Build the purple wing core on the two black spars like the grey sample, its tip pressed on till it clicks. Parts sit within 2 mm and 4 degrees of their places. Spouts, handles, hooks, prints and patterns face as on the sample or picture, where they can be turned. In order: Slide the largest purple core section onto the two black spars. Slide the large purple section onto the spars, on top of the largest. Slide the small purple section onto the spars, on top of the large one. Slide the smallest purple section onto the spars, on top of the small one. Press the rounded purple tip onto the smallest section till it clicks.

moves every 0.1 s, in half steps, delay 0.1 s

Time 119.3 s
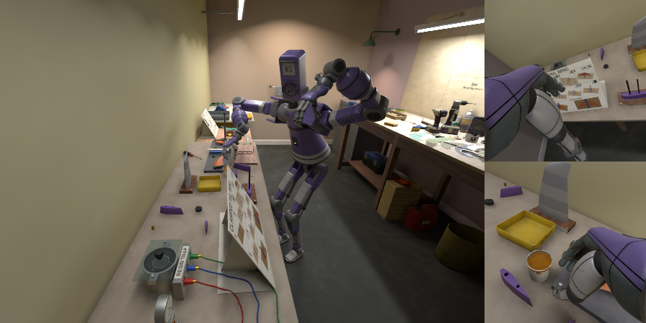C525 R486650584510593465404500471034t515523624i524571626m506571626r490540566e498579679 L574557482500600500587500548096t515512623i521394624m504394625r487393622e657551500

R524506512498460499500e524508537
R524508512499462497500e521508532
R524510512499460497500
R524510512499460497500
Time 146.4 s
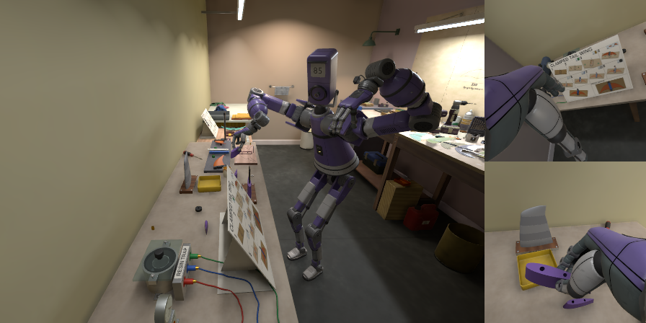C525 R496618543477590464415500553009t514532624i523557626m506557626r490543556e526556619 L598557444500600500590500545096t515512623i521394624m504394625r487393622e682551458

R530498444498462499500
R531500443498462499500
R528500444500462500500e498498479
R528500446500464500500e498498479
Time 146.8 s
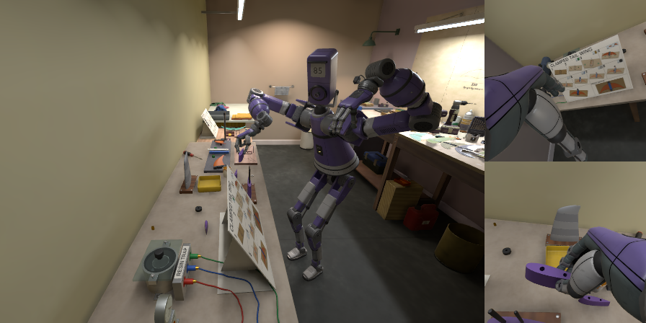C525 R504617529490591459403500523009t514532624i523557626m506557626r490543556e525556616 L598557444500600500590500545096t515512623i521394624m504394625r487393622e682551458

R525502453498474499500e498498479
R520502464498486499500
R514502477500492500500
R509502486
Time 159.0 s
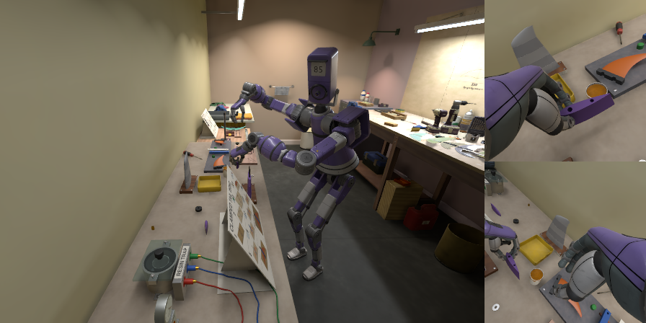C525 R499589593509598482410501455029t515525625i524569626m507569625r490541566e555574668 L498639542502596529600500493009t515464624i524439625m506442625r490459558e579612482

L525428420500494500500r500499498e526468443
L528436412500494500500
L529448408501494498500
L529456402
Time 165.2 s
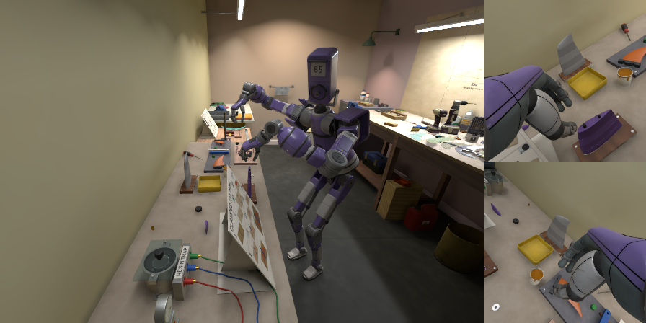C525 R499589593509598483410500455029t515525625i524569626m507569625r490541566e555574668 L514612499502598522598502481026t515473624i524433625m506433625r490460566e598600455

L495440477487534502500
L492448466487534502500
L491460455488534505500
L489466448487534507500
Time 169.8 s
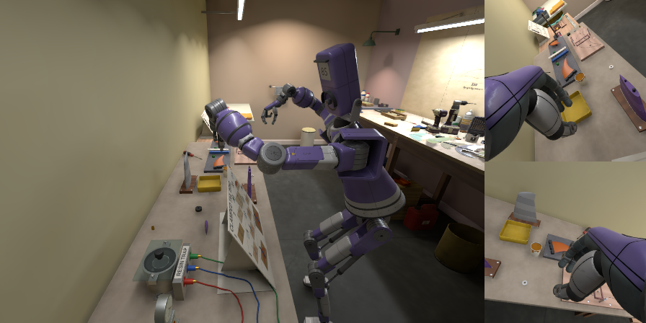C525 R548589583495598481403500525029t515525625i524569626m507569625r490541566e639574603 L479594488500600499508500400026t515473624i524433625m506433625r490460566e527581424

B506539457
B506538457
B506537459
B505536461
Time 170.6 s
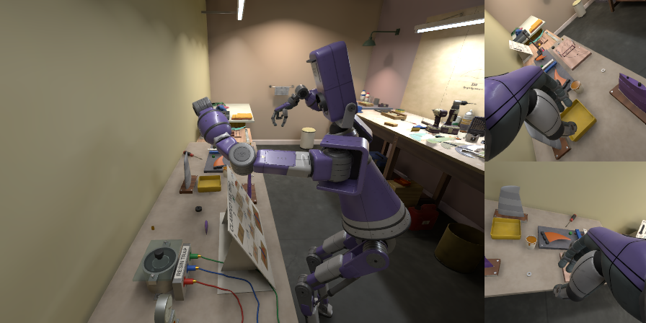C525 R561589572491598483412500548029t515525625i524569626m507569625r490541566e655574570 L471594496500600500484500401026t515473624i524433625m506433625r490460566e503581423

B504529468
B504527469
B504526471
B503523474
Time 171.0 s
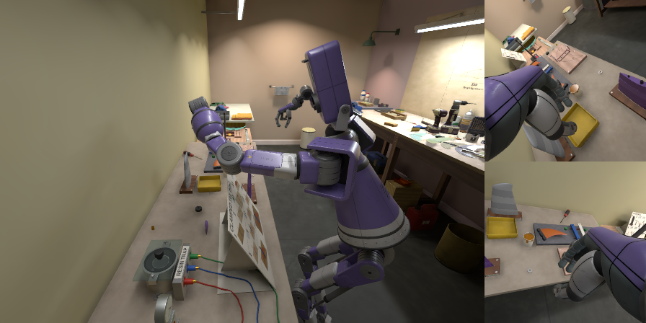C525 R565589567489598483417500556029t515525625i524569626m507569625r490541566e659574555 L469594501500600500474500403026t515473624i524433625m506433625r490460566e493581424

B503522476
B503520478
B502518481
B502515483
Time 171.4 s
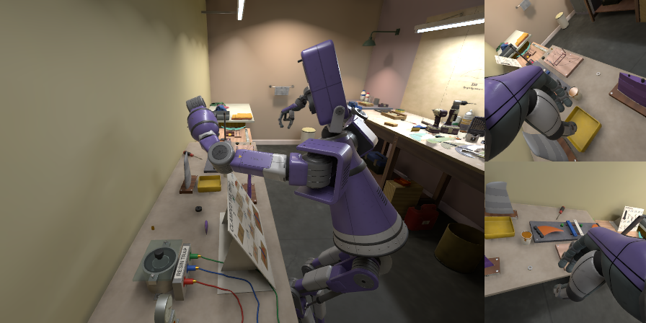C525 R568589564488598484421500562029t515525625i524569626m507569625r490541566e661574545 L467594504500600500468499405026t515473624i524433625m506433625r490460566e486581426

B502513485
B502511488
B501509490
B500507493
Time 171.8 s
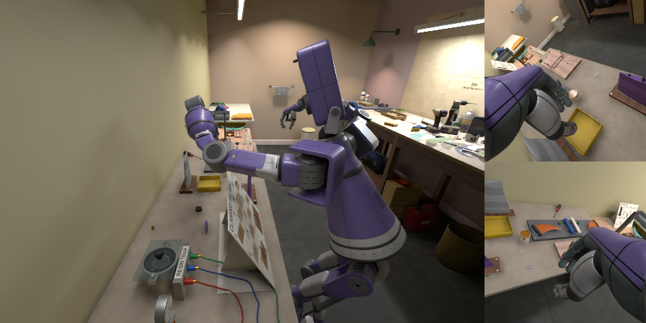C525 R570589561487598485425500566029t515525625i524569626m507569625r490541566e661574538 L466594506500600500463500407026t515473624i524433625m506433625r490460566e482581427

B500504495
hold
hold
hold
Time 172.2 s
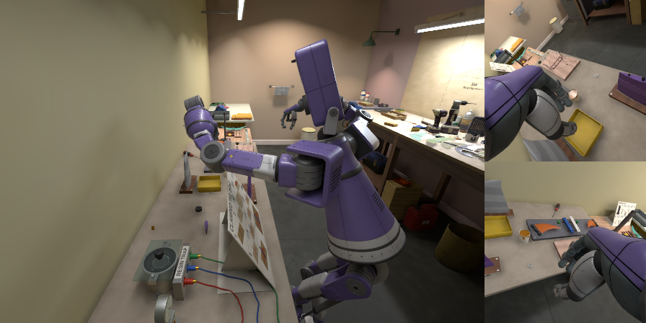C525 R571589559487598485426500567029t515525625i524569626m507569625r490541566e662574535 L466594506500600500461500408026t515473624i524433625m506433625r490460566e480581428

hold
hold
L495522482499510497500
L488548465497520495500
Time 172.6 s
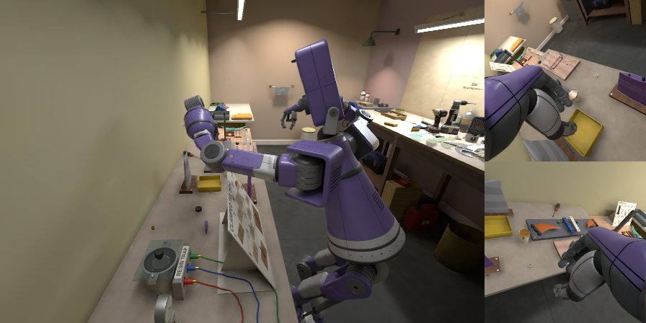C525 R571589560487598485426500567029t515525625i524569626m507569625r490541566e662574536 L466594507500600500462500408026t515473624i524433625m506433625r490460566e480581428

L482566450496528492500
L481574442494532492500
L484578438494534492500
L484574436494534492500
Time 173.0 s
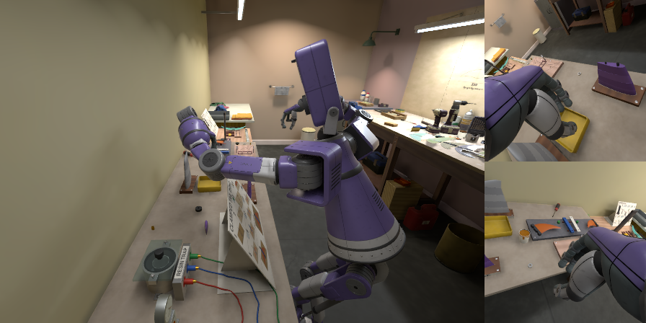C525 R571589560487598485426500567029t515525625i524569626m507569625r490541566e662574536 L463607497504600497445499417026t515473624i524433625m506433625r490460566e479588423

L486574433492534491500
L486572431492534491500
L487570427492534493500
L492564426491534495500e495506469
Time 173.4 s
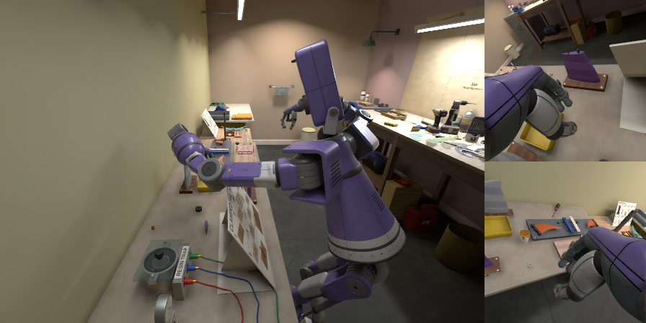C525 R571589560487598485426500567029t515525625i524569626m507569625r490541566e662574535 L461623482509599490425500434026t515473624i524433625m506433625r490460566e479595418

L495558421491534495500e490494459
L497552415491534495500e489490455
L500548412491534495500e492492453
L505546411491534495500e493490450
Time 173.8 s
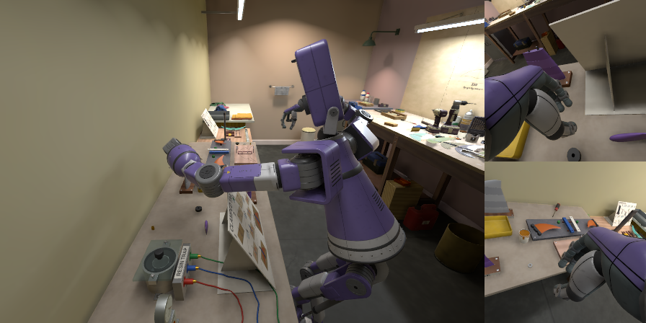C525 R571589560487598485426501567029t515525625i524569626m507569625r490541566e662574535 L459636465509598482411500454026t515473624i524433625m506433625r490460566e477595410

L510552415490534497500e494494452
L514556423490534497500e499502458
L516554442492526498500e501510469
L516548461494516498500
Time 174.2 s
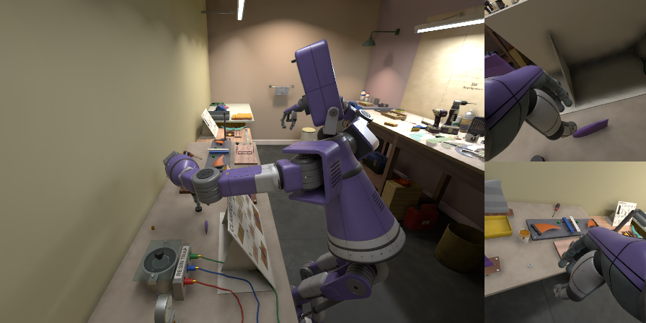C525 R571589560487598485426500567029t515525625i524569626m507569625r490541566e662574536 L461646447506596474402500478026t515473624i524433625m506433625r490460566e476594400

L510528482496508499500
hold
L500500500
hold
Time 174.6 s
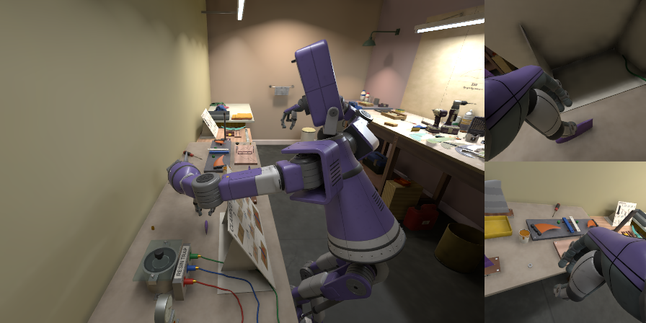C525 R571589560487598485426500567029t515525625i524569626m507569625r490541566e662574536 L463653441505596471401501486026t515473624i524433625m506433625r490460566e477597397

hold
Le497486501
Le495472503
Le494466505
Le497466503
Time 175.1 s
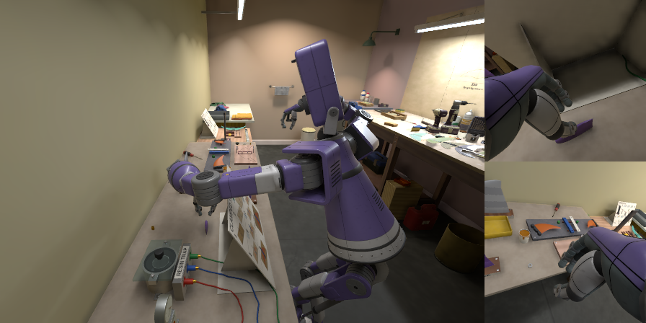C525 R571589560487598485426500567029t515525625i524569626m507569625r490541566e662574536 L463653441505596471401500486026t515473624i524433625m506433625r490460566e476594397

Le496466507
Le497466510
Le499464510
Le498468514
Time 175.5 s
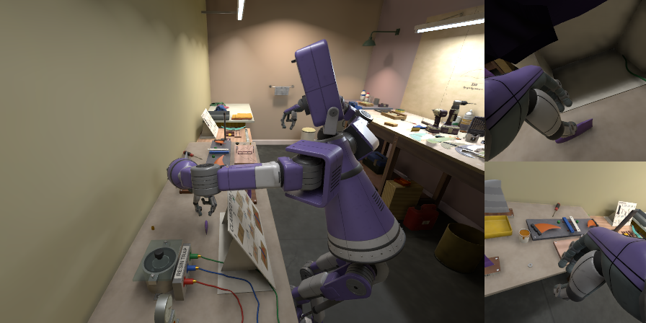C525 R571589560487598485426501567029t515525625i524569626m507569625r490541566e662574536 L464653441505596471401500486026t515473624i524433625m506433625r490460566e475587399

Le500470513
hold
hold
hold
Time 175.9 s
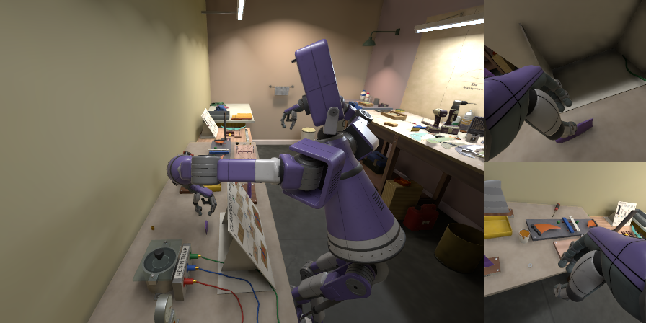C525 R571589560487598485426500567029t515525625i524569626m507569625r490541566e662574535 L463653441504596471401500486026t515473624i524433625m506433625r490460566e475581401

hold
L500516500
L500534500
L500548500
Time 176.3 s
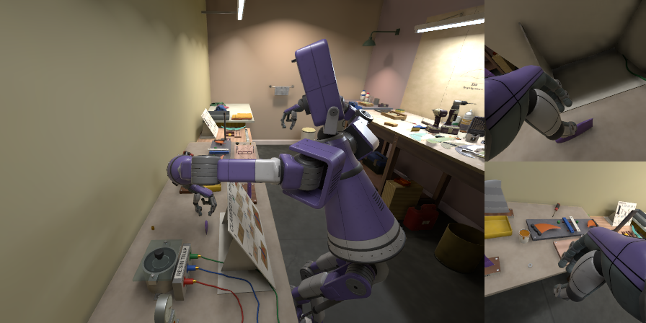C525 R571589560487598485426500567029t515525625i524569626m507569625r490541566e662574535 L463654441505596471401500486026t515473624i524433625m506433625r490460566e475581402

L500552500
L502552501e503522518
L502542501499500502500
L500530500
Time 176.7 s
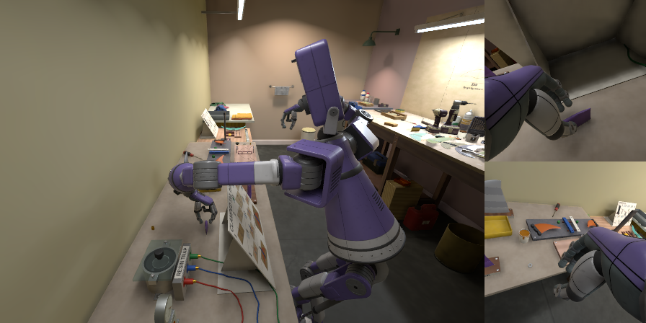C525 R571589560487598485426500567029t515525625i524569626m507569625r490541566e662574535 L464665441505596471401501486026t515473624i524433625m506433625r490460566e476587405

L500520500
hold
L500502500
hold
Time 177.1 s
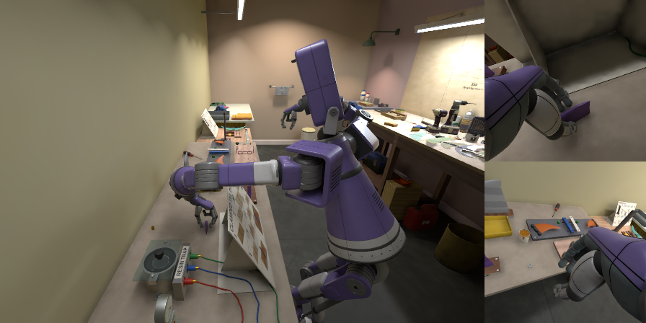C525 R571589560487598485426500567029t515525625i524569626m507569625r490541566e662574535 L464669441504595470401500486026t515473624i524433625m506433625r490460566e476589407

hold
Lt500495500i500504500m500505500
hold
Li500504500m500505500
Lt500496500i500504500m500505500
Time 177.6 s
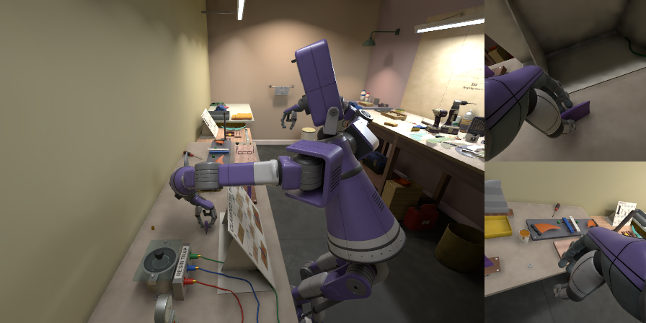C525 R571589560487598485426500567029t515525625i524569626m507569625r490541566e662574535 L464669441504595471401500486018t515469624i524436625m506437625r490460566e476589406

Lt500496500i500504500m500505500
Li500504500m500505500
Lt500496500i500504500m500505500
Lt500501500i500504500m501500500
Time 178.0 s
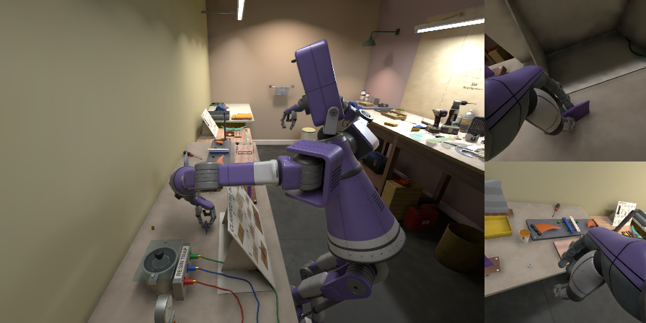C525 R571589560487598485426500567029t515525625i524569626m507569625r490541566e662574535 L464669441504595471401500486010t515466624i524441625m506442626r490460566e476589406

Li500505500
Li500505500m500499499
Li500505500
Lt500495499i499501499m500503499
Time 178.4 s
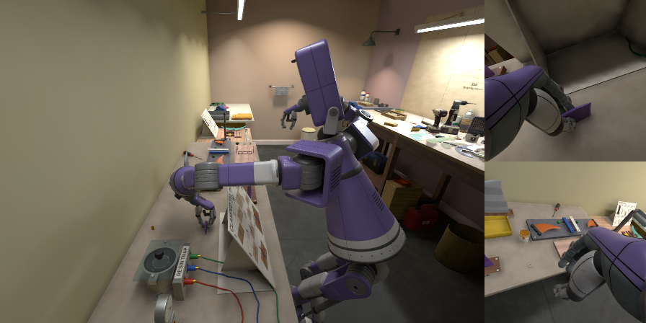C525 R571589560487598485426500567029t515525625i524569626m507569625r490541566e662574535 L464669441504595471401500486009t515468625i524446626m506442625r490460566e476589406

Lt501488497i499502498m500506498r500500498
Lt502482494i498505497m499508497r500500497
L499482502i498507497
L500450508500498500500i498508497r500500497
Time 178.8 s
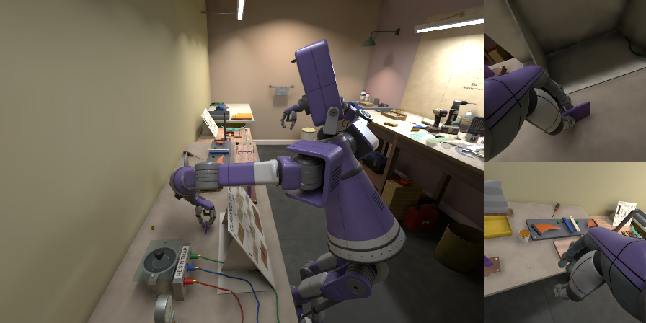C525 R571589560487598485426500567029t515525625i524569626m507569625r490541566e662574535 L464669441504595470401500486005t516465624i523445625m506444625r490460563e476589406

L502428515500488500500t501485495m500508496r500500497
L502428520500474500500e496462478
L500438521500464500500r500499497e499464477
L500446521501460498500
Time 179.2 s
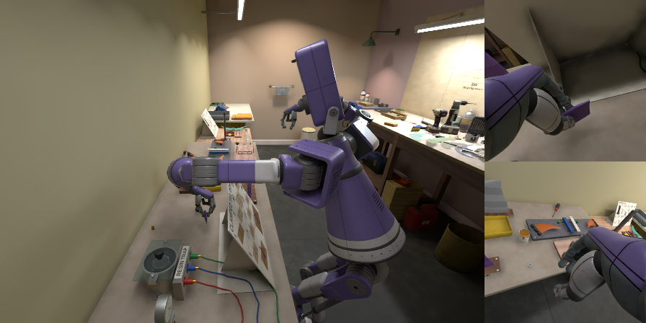C525 R571589560487598485426500567029t515525625i524569626m507569625r490541566e662574535 L464655445507596471404499473005t516464624i523445625m506444625r490460560e475583403

L502446521501458498500
L501448523500458500500r500499498
L500448525500458500500
L500450525500458500500e503490465
